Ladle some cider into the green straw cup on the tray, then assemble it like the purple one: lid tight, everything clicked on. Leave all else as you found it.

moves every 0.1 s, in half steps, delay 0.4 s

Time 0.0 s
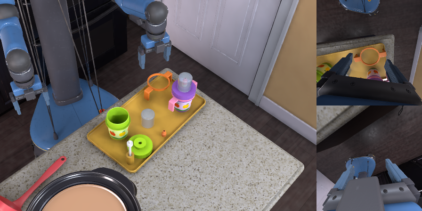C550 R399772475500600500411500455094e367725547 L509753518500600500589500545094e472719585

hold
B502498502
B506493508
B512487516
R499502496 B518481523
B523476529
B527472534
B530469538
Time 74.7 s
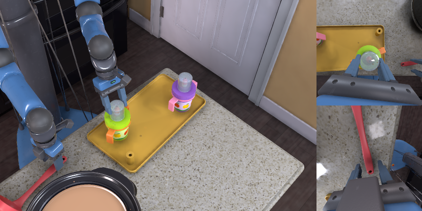C550 R425779420500600500418500557050e379724484 L477749456519595475421500439050e447718543

L502520500
L500512500504500503500
L500504500504500503520
L500502500
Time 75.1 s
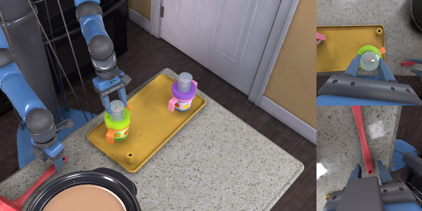C550 R425779420500600500418500557050e379725484 L477749456519595475420500440050e447718543

hold
hold
hold
hold
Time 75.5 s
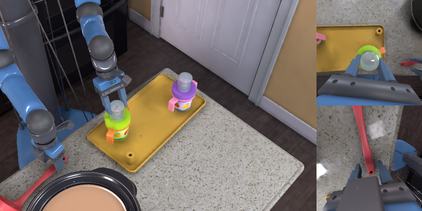C550 R426780419500600500418500557050e379725484 L477748456518595476420500440050e447718543

hold
hold
L500490502
L500480502
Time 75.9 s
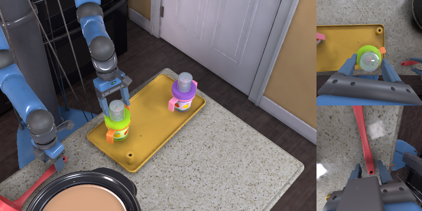C550 R426780419500600500418500557050e379725484 L477749456518596477420500440070e447718543

L499470508498500500500
L495462517494500497500
L487464538487500495500
L481472558481500494500
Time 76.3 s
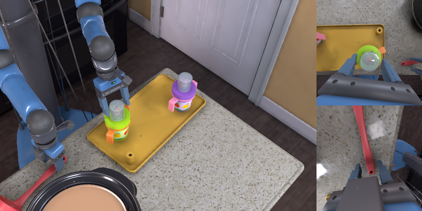C550 R426780419500600500418500557050e379725484 L477748456517596477420500440070e447718543

L477480569479500494500
L477484569477500492500
L484488552483500495500
L490494533491500496500
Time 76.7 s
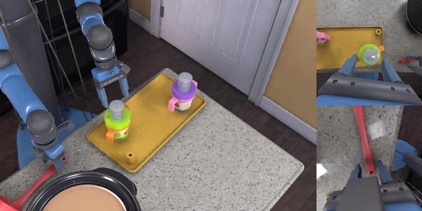C550 R426780419500600500418500557050e379725484 L476741460519594472420498440070e446720547

L495498513
L500502502500500500500
hold
hold
